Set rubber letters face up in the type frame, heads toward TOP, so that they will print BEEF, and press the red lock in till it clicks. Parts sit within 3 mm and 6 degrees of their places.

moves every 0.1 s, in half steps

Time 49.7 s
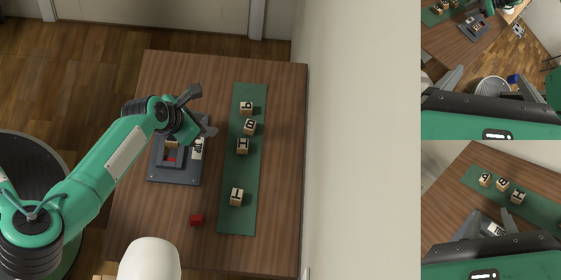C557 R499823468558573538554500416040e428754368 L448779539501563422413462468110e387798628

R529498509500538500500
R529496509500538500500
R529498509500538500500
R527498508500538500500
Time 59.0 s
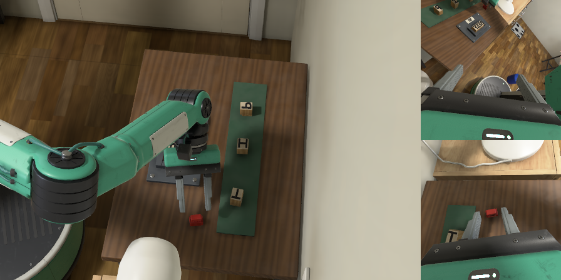C557 R491826417506575434400500491042e441742385 L448779539501563422413462468110e388798627

R500504483501496498490
R502512467501492498500
R502518473e488524476
R499518491e496528488
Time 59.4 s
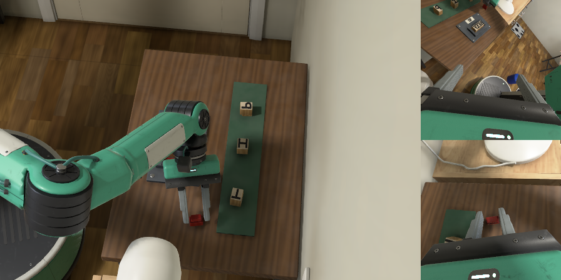C557 R492830412509576435401500487032e439744381 L448779539501563422413462468110e388798627

R498514499500500500500
R499506502
hold
hold
R497498501500500500468
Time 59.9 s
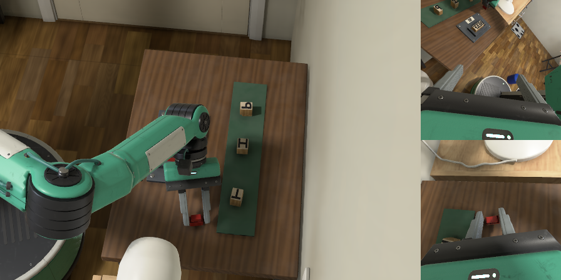C557 R492831412509576435401500487032e439747381 L448779539501563422413462468110e388798627

hold
hold
R498498499
hold
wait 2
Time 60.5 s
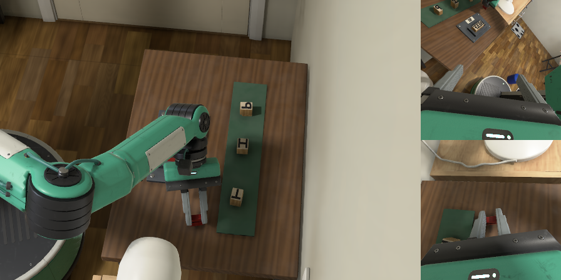C557 R492831412509576435401500487021e439747381 L448779539501563422413462468110e388798627

R497470501
R496444505
R486440525500504500500
R476452547500510500500
